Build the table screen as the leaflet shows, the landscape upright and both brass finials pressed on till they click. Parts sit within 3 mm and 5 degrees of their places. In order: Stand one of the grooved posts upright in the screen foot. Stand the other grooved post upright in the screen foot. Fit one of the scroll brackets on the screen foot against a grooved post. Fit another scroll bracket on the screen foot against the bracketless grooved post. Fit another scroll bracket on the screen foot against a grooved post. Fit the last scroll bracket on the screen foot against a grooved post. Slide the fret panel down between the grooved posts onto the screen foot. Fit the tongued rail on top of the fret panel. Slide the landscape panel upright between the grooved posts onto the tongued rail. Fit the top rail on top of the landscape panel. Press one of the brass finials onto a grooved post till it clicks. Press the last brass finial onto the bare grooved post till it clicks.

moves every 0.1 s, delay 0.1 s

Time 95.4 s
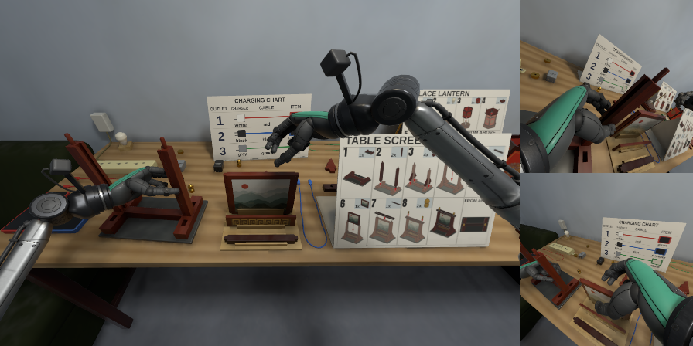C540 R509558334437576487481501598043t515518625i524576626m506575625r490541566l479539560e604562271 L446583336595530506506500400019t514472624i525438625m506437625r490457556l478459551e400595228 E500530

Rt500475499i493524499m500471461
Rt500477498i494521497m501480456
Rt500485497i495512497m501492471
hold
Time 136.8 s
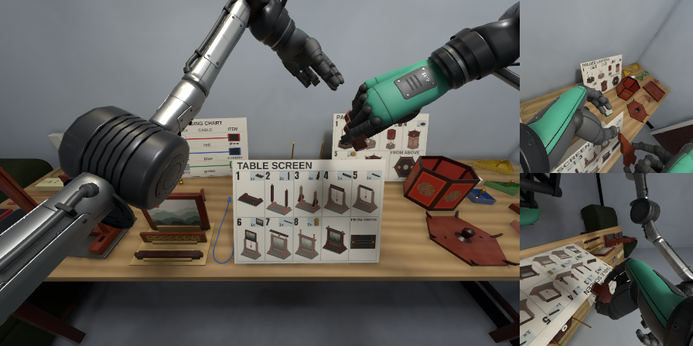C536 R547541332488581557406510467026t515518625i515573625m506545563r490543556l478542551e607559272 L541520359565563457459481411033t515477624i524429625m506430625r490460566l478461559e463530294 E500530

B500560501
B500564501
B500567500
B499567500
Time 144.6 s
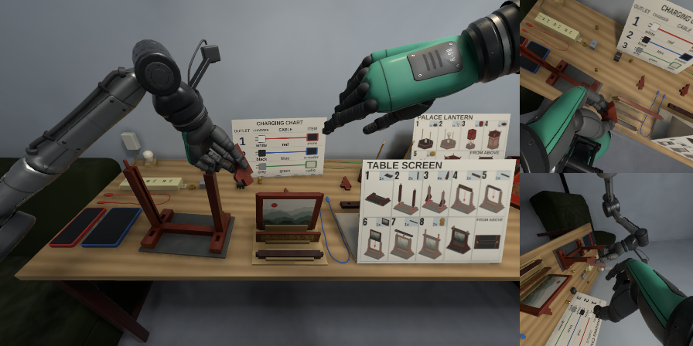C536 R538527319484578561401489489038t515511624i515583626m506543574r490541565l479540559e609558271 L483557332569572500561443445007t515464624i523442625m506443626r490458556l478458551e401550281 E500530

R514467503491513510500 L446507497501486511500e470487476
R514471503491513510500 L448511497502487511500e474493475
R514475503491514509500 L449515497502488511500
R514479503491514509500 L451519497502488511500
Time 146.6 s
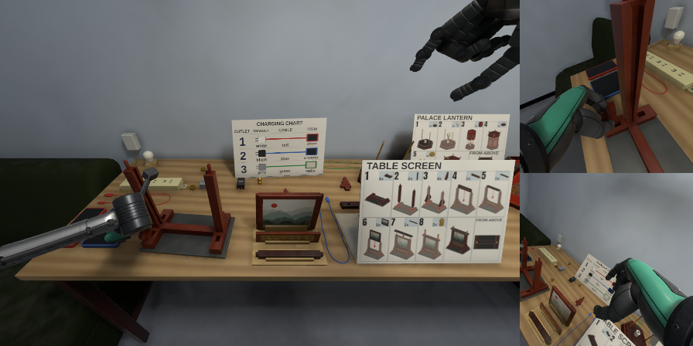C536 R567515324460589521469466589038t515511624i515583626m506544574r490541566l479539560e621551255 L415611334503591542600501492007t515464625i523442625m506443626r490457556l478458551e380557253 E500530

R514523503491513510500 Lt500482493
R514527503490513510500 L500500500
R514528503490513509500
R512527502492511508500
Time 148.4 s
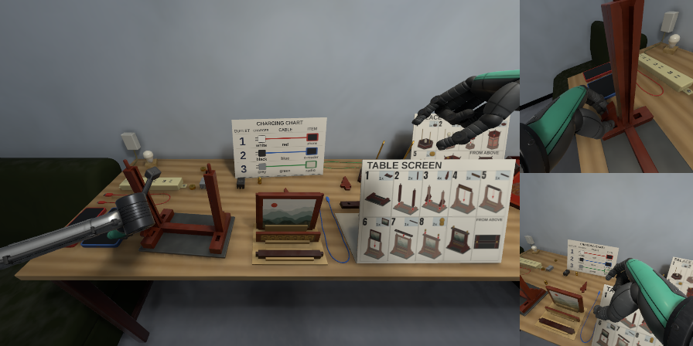C536 R577535326446582516505484599038t515511624i515583626m506544574r490541566l479539560e621565245 L415612337501590544599504490007t515465624i523442625m506443625r490457556l478458551e381558254 E500530

L500502503502501501500
L500502502
L500501501
L500502500t500482494i499508497
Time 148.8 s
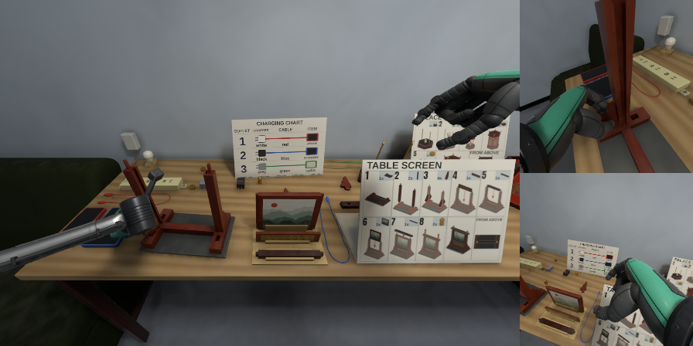C536 R577535326446582516505484599038t515511624i515583626m506544574r490541566l479539560e621565245 L415612339501589546599505489007t515465624i523442625m506443625r490457556l478458551e381559254 E500530

L500504499
L500505499
L500505500
L500506500e500498501
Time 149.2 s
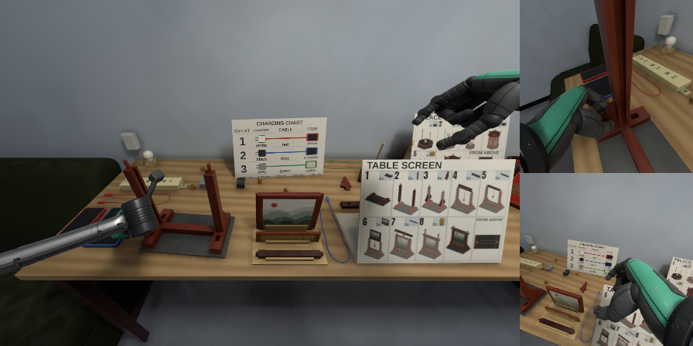C536 R577535326446582516505484599038t515511624i515583626m506544574r490541566l479539560e621565245 L415614339501589546599505489007t515465625i524443625m506443625r490457556l478458551e381560254 E500530

L500506500
L500504500
L500504499
L500503500
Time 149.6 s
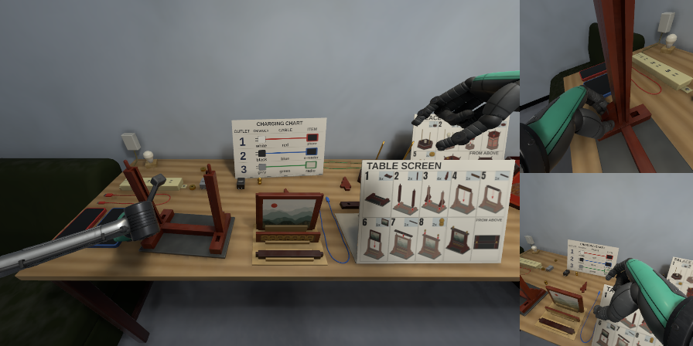C536 R577535326446582516505484599038t515511624i515583626m506544574r490541566l479539560e621565245 L415617339501589546599505489007t515465625i524443625m506443625r490457556l478458551e382560255 E500530

L500503500
L500502500
L500501500
hold
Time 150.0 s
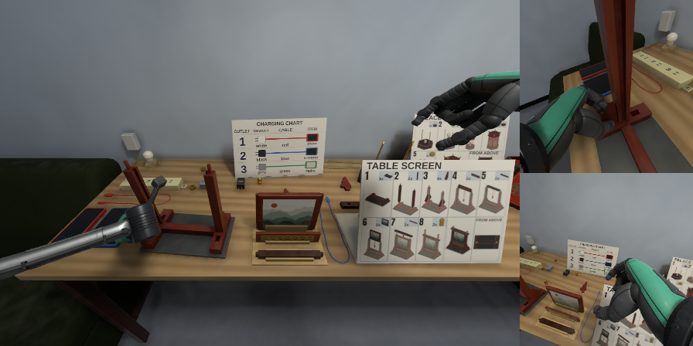C536 R577535326446582516505484599038t515511624i515583626m506544574r490541566l479539560e621565245 L415618339501589546599505489007t515465625i524443625m506443625r490457556l478458551e382560255 E500530

hold
R501500500t500496500i500503500 Lt500487496i499505498m500508496
R501500501500501500500t500494500i500505500 L500499499t500496499i500502499m500503499
R501501501i500505500 L500498499t500501500i500499500m500499500
R502502501499502500500 L500496499t500501500i500499500m500499500
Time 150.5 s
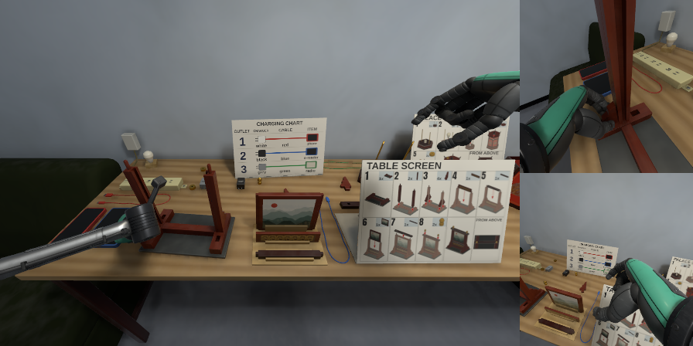C536 R577535326446582516506484599045t515506624i515588626m506544574r490541566l479539560e621566244 L415618339501589546599505489009t515466625i524442625m506443626r490457556l478458551e382560255 E500530

R506503502498503501500 L500489496t500502500i500498500m500498500
R510505503498505502500 L499479493t500502500i500497500m500498500
R516510505497509504500 L499465489499501499500t500506499i500494500m500493499r500501502l500501501
R522514508496513505500 L500453488498503498500t500510499i500489500m500488499r500502504
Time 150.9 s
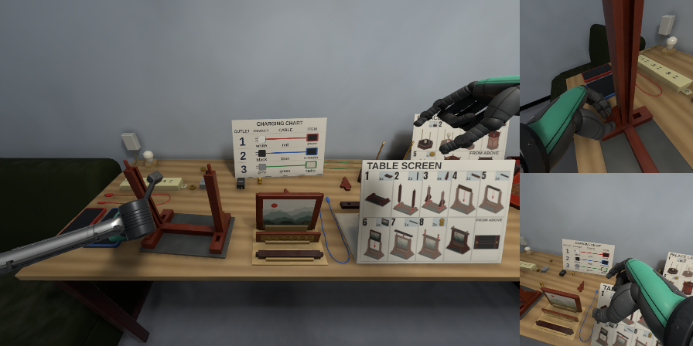C536 R583539328444581519517489598046t515505624i515589626m506544574r490541566l479539560e620567243 L415606335502589545599504488019t515470624i524437625m506438625r490458557l478459552e380556252 E500530

R526516509496515505500 L501446492496507496500i500491500m500490500r500501503l501502505
R527516510495515505500 L501444498494510493500t500505500r500501506l500501504
R526516510495515505500 L502444501493512492500r500501505l500501503
R525516510495515505500 L502445502493513491500r500500504l500500502
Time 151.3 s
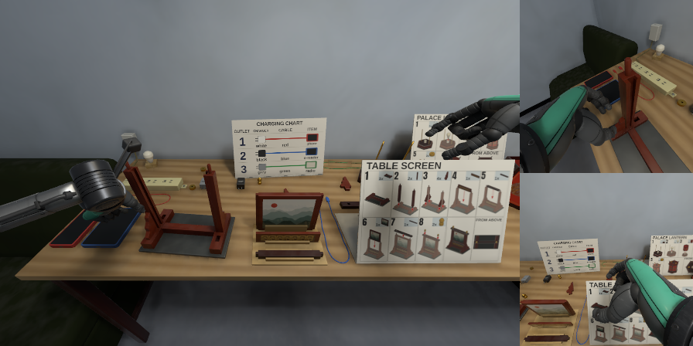C536 R593545332443578525536497593046t515505624i515589626m506544574r490541566l479539560e619571241 L416586334514591538597495476033t515477624i524429625m506430626r490459563l478460556e376547247 E500530

R525516510495515505500 L504445503493513491500r500500502
R525515509495515505500 L508446505494513491500r500500502l501500502e502487508
R523514508496513504500 L517450506494513491500e506490518
R518511507497510503500 L525455508495513492500l500500502
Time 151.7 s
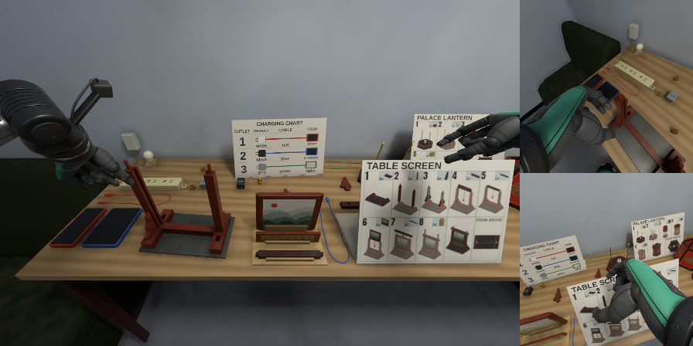C536 R604552336443576532557508582046t515505624i515589626m506544574r490541566l479539560e619573239 L422560335535591523587477457033t515477624i524429625m506429626r490460565l479461558e376542250 E500530

R513508506497508502500 L528464508496511493500r500500501
R509505504498506501500 L527473508498509494500
R505502501 L521482506499506495500
L514488504499504497500
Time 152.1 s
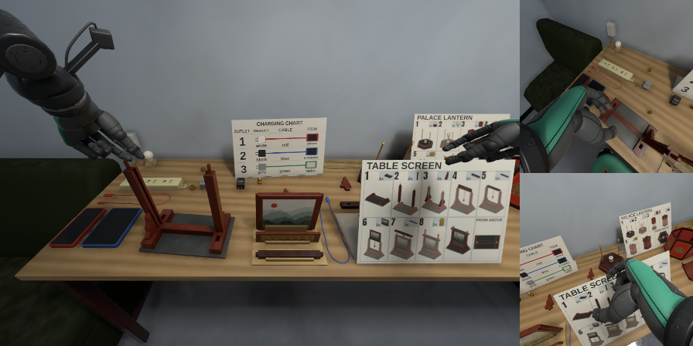C536 R607554338444576534562510578046t515505624i515589626m506544574r490541566l479539560e619572238 L432550338544589515580470448033t515477624i524429625m506429626r490460566l478460559e381541261 E500530

R499500499500500500500 L507494501
R499500500
L500499500
hold
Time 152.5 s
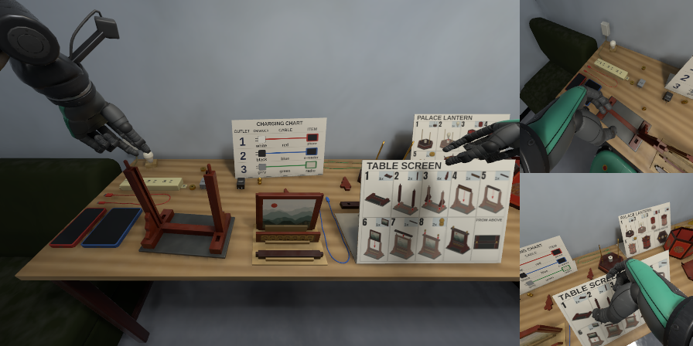C536 R607555338444576534562510578046t515505624i515589626m506544574r490541566l479539560e619573239 L434549338545588514579468447033t515477624i524429625m506429626r490460566l478460559e383541263 E500530

hold
B503505500
B508514500
B515523500
L494503503500500499500 B520532500
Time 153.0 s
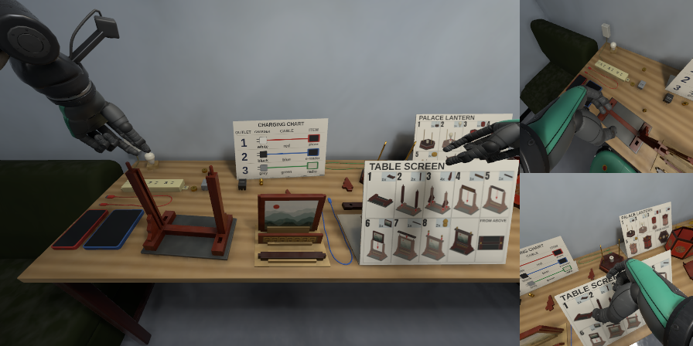C536 R607555338444575534562510578046t515505624i515589626m506544574r490541566l479539560e617573240 L434548338544589514579469447033t515477624i524429625m506429626r490460566l478460559e381541264 E500530

B525540500
B529547500
B532551500
B534555499
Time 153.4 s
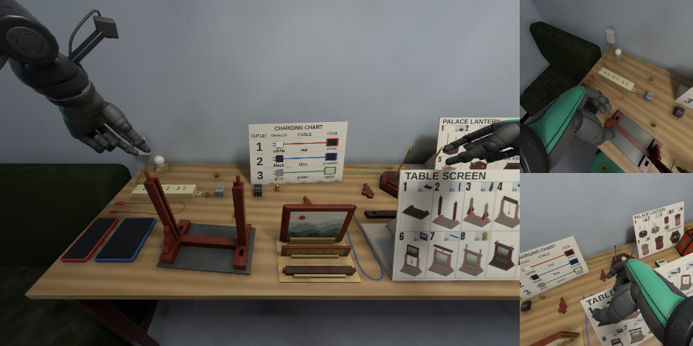C536 R607555338444576534562510578046t515505624i515589626m506544574r490541566l479539560e619573239 L434549338545588514579469447033t515477624i524429625m506429626r490460566l478460559e382541263 E500530

B535557499
B536557500
B535555500
B532552500
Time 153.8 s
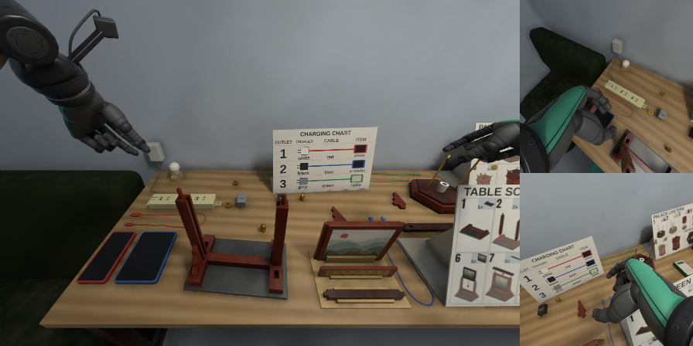C536 R607554338444576534562510578046t515505624i515589626m506544574r490541566l479539560e619572238 L434549338545588514579468447033t515477624i524429625m506429626r490460566l478460559e383541262 E500530

B529547500
B525540500
B520532499
B514523500
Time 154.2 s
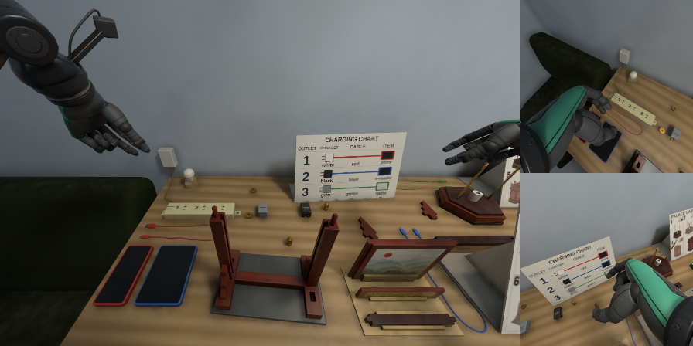C536 R607554338445576534562510578046t515505624i515589626m506544574r490541566l479539560e620572238 L434549338545588514579468447033t515477624i524429625m506429626r490460566l478460559e383541262 E500530

B509514500
hold
hold
hold
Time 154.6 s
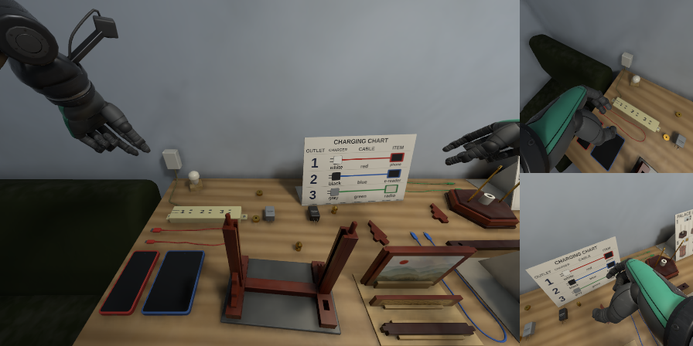C536 R607554338444576534562510578046t515505624i515589626m506544574r490541566l479539560e619572238 L434549338545588514579468447033t515477624i524429625m506429626r490460566l478460559e383541262 E500530

hold
hold
R503508506499503499500 L508498503501503498500
R509517510497507498500 L520493505502507495500
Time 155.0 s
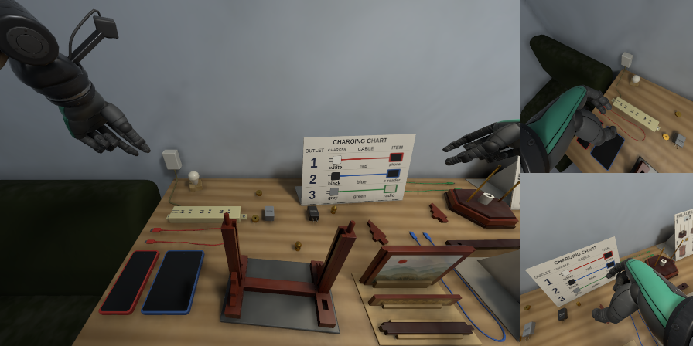C536 R608556339445576535563510577046t515505624i515589626m506544574r490541566l479539560e619573238 L436548338546588514578468446033t515477624i524429625m506429626r490460566l478460559e383541263 E500530

R515528516496511496500 L532489507503510493500
R519535521495514495500 L540487510504513491500
R522539522494516495500 L544487512504515490500
R524539521494517494500 L544487512504515489500
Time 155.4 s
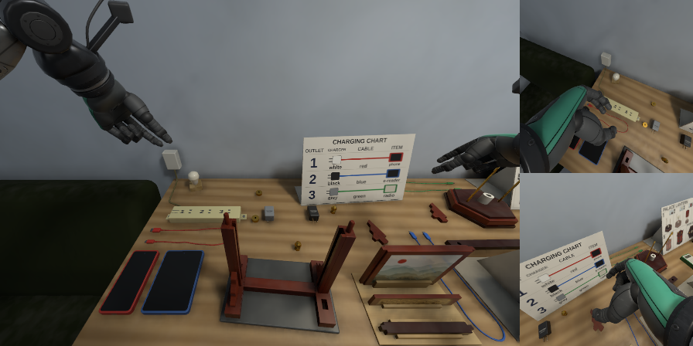C536 R616570346457582537577512563046t515505624i515589626m506544574r490541566l479539560e619572240 L452543342558581508562462431033t515477624i524429625m506429626r490460566l478460559e388542271 E500530

R527538519495516494500 L544486511505515489500
R529537517495516495500 L544486511505514489500e517501517
R531537515495516495500 L545486511505514490500
R533536514495515494500 L544486511505515490500
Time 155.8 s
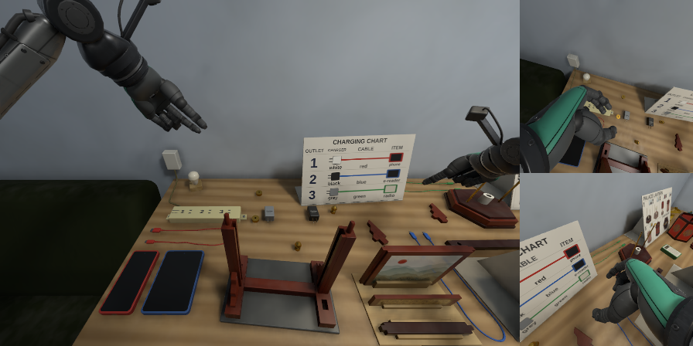C536 R630589355475589538591509540046t515505624i515589626m506544574r490541566l479539560e617572245 L474537348572570498536460416033t515477624i524429625m506429626r490460566l478460559e396543279 E500530

R535536512495515494500 L544487512505515489500
R535534511495515495500 L544487512505514489500
R537533509495514495500 L545486512505514489500
R538533508495514495500 L545486512504514489500
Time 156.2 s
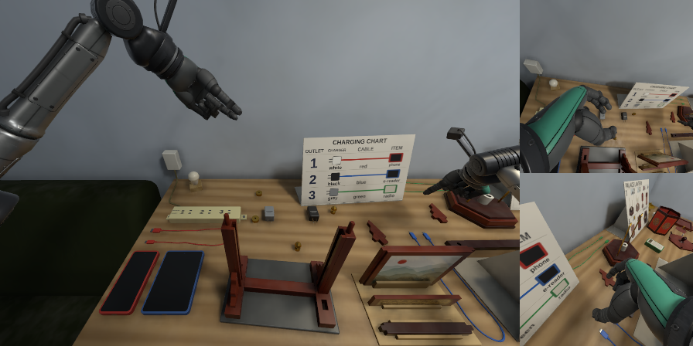C536 R644603358487593534597505523046t515505624i515589626m506544574r490541566l479539560e613574252 L491531352579560487514461409033t515477624i524429625m506429626r490460566l478460559e407545287 E500530

R539533506495514495500 L545486512504514489500
R538531505496514495500 L545486512505514489500
R532525504497511496500 L545486512505514489500
R523518503498508497500 L545486513505514490500
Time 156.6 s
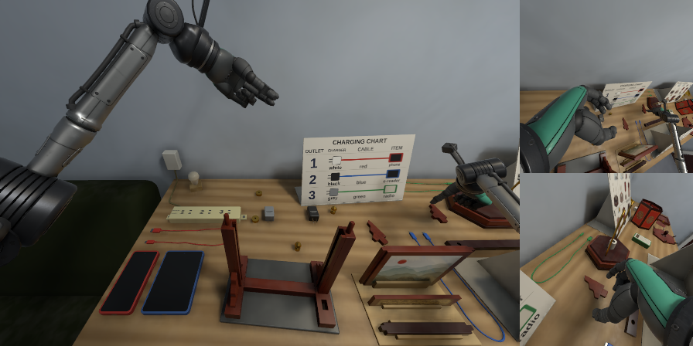C536 R659616360498596529600500505046t515505624i515589626m506544574r490541566l479539560e607573263 L511525356583548472488467406033t515477624i524429625m506429626r490460566l478460559e423545294 E500530

R514510502498505497500 L545486512505514490500
R508505501499503498500 L545487512505514489500
L539488511504512490500
R501500500 L532490509503509493500
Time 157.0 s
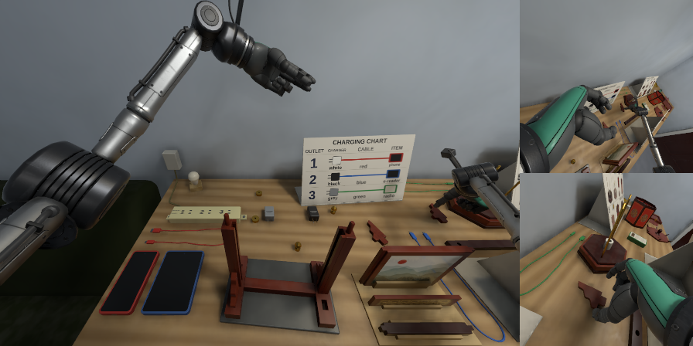C536 R663619360502596527600498500046t515505624i515589626m506544574r490541566l479539560e605571268 L530519361582539457464476410033t515477624i524429625m506429626r490460566l478460559e442540297 E500530

L523493506503507495500
R500499500 L516495504502505496500
L507497502
hold
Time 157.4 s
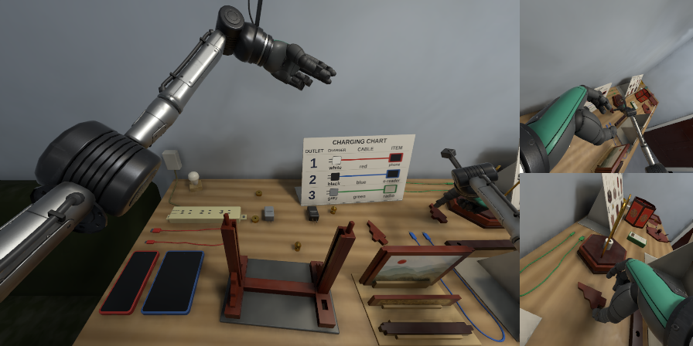C536 R663619361502596527600498500046t515505624i515589626m506544574r490541566l479539560e605571268 L537517362580536451455481413033t515477624i524429625m506429626r490460566l478460559e452535297 E500530

hold
hold
R500508499t500504500i500498500 L500500500
R500516498t500506500i500496500
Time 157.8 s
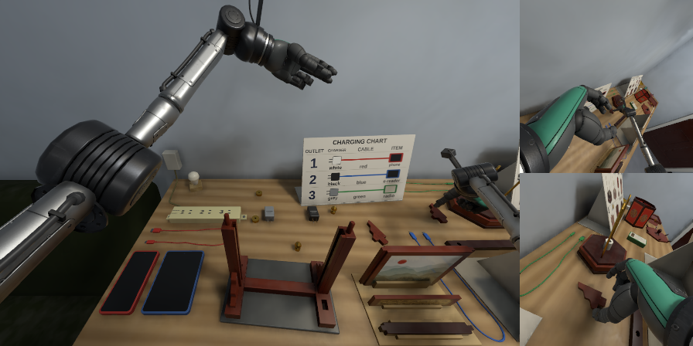C536 R664620360502596527600498500046t515505624i515589626m506544574r490541566l479539560e605571268 L537517363580536452456481412033t515477624i524429625m506429626r490460566l478460559e452535297 E500530

R500524498500500501500t500506500
R500526499t500505500i500496500
R500523500t500505500i500496500
R500515501i500496500
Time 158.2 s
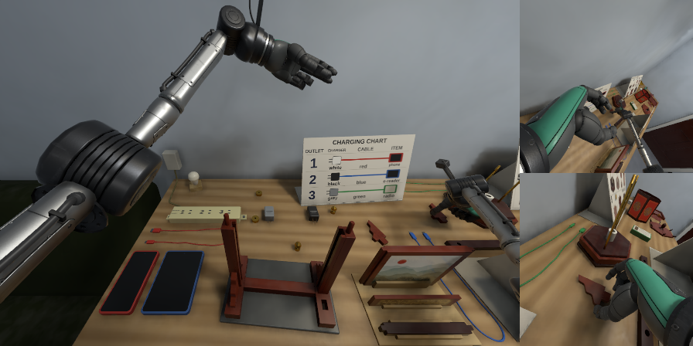C536 R663631360501596527600499500036t515512624i515583626m506544574r490541566l479539560e602572269 L537517363580536452456481412033t515477624i524429625m506429626r490460566l478460559e452535297 E500530

R500508501t500503500i500495500
R499505500t500503500i500495500
R500502500t500503500i500495500
Rt500503500i500495500
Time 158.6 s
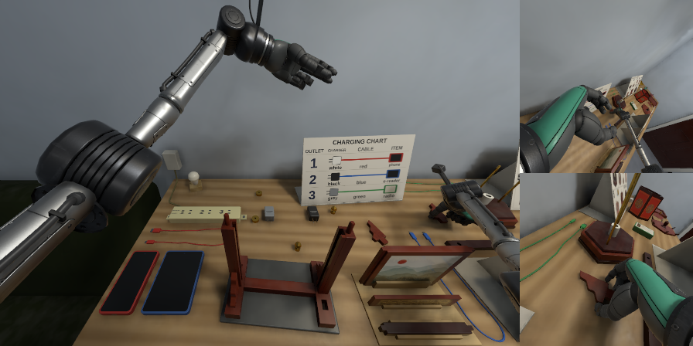C536 R663634360501596527600499500030t514516624i515577626m506544574r490541566l479539560e601572271 L537517363580536452456481412033t515477624i524429625m506429626r490460566l478460559e452535297 E500530

Rt500504500i500494500
Ri500494500
Rt501501500i501497499
Rt501508499i501492498m500500498r500500498l500500498
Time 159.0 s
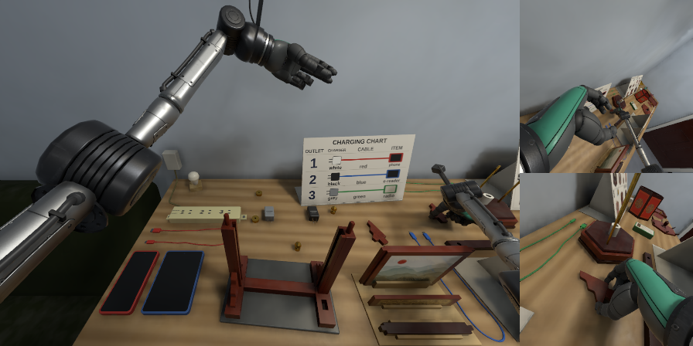C536 R663634360501596527600499500027t514517624i515574626m506544574r490541566l479539560e601572271 L537517363580536452456481412033t515477624i524429625m506429626r490460566l478460559e452535297 E500530

Rt501514498i501487497m500500497r500500497
Rt501517497i501485497m500500497l501500497
Rt501517497i502485497m500500497r500500497
Ri502484497m500500497r500500497l501501497
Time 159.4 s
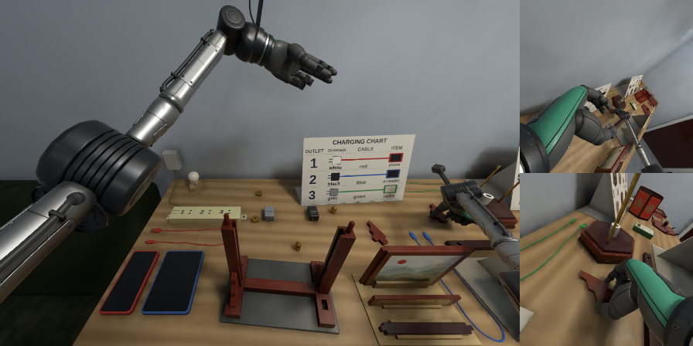C536 R663634360501596527600499500025t515518624i515573625m506544571r490540563l479539557e601572271 L537517363580536452456481412033t515477624i524429625m506429626r490460566l478460559e452535297 E500530

R500498500m500500497
R499492500m500500497r500500497l500500498
R498483499m500500497l500500498
R491475498502499498500
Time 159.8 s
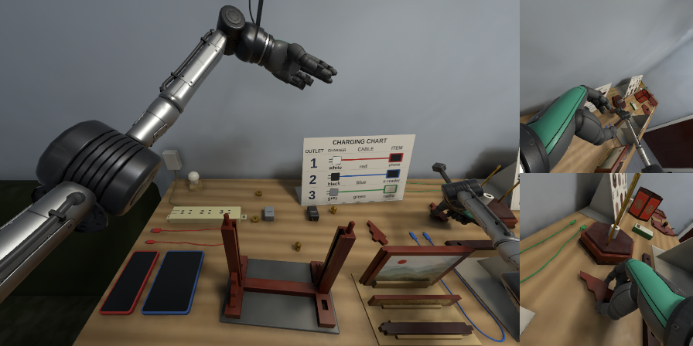C536 R663630360502596527600498500025t515518624i515573625m506544567r490540560l479539554e602572269 L537517363580536452456481412033t515477624i524429625m506429626r490460566l478460559e452535297 E500530

R483469497504498496500m500500497r500501497l500501498e518510472
R472464495507497494500
R463462494509495493500
R458461494510495492500m500501498r500501499l500501499
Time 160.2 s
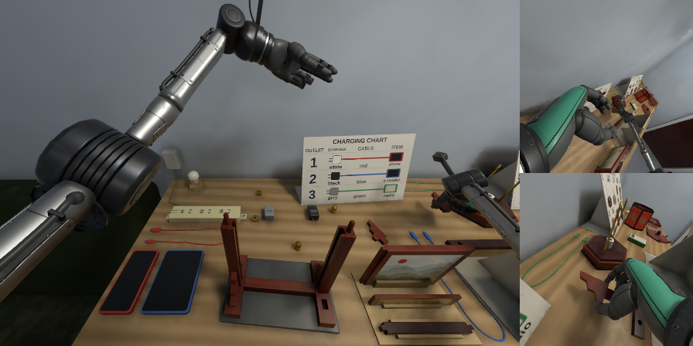C536 R653615359509593537599489503025t515518624i515573625m506544564r490541557l479540552e610576255 L537517362580536452456481412033t515477624i524429625m506429626r490460566l478460559e452535297 E500530

R457462493510495491500
R458462494510495491500
R459462494510495492500r499501499l500501499
R460462494510495492500e506496489
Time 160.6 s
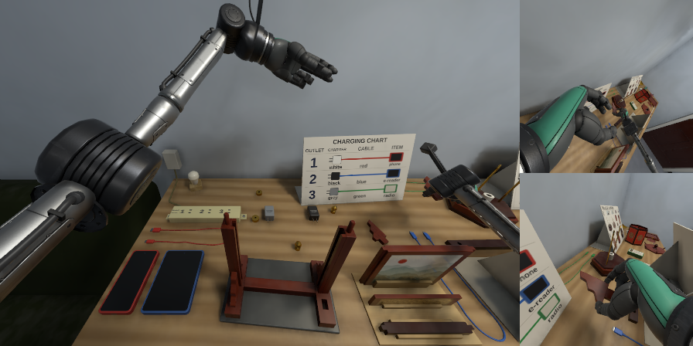C536 R634596357519583553596474508025t515518624i515573625m506545562r490542556l478542551e614577246 L537517362580536452456481412033t515477624i524429625m506429626r490460566l478460559e452535297 E500530

R460463494510495491500e505496492
R460462494510496491500e503498496
R460463494510496491500
R460462494510495491500
